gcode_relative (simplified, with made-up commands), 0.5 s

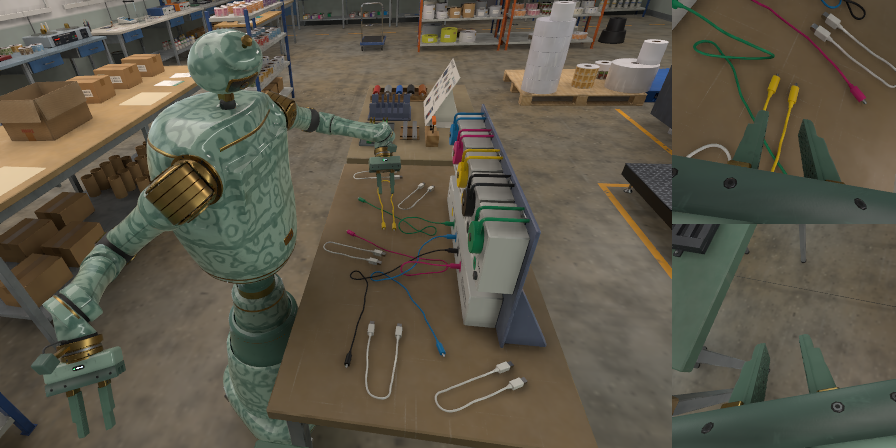R 27 -592 1022, 38 -54 -75, -82 -57 0, 32. L 359 392 965, 20 -64 -75, -95 -32 1, 32. Base. Camera 561 -780 1674, -26 77 -58, 96 29 -5

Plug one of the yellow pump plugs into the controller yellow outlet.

M100 (base) -5.3 -22.7 -6.6
